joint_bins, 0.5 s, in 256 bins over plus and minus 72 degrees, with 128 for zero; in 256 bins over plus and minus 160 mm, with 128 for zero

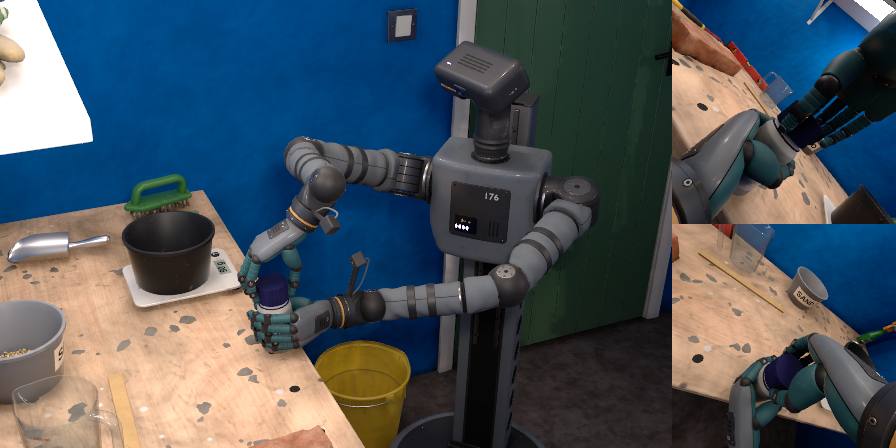R joints 117 35 -101 74 72 -100 85, 552 -258 998, 0 0 -100, 59 -80 0, 47, tips 15 18 124, 21 79 126, 3 80 125, -13 74 122, -28 76 109. L joints 74 -12 -93 57 145 31 19, 556 -292 951, 19 -98 1, -98 -19 -10, 20, tips 14 -26 122, 20 -68 123, 5 -55 125, -13 -57 120, -29 -68 109. Torso joints 595. Camera 1789 398 1868, -81 -35 -47, -39 92 0

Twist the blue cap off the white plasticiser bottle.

124 154 140 142 145 166 45 85 128 128 128 128 128 128 128 128 128 128 128 128 128 128 128 122 130 141 120 82 101 161 12 129 128 129 128 127 128 128 128 128 128 129 127 128 128 128 128
